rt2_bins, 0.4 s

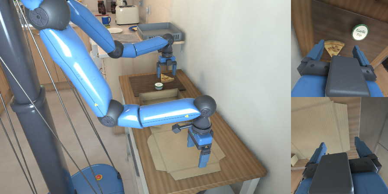R 512 -362 80, 0 0 -100, 0 -100 0, 94. L 604 303 81, 0 0 -100, -100 -4 0, 94. Base. Camera 197 -880 717, 19 82 -54, 97 -23 -1

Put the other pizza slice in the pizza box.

0 128 128 128 128 128 128 0 139 175 126 128 128 149 0 128 128 128
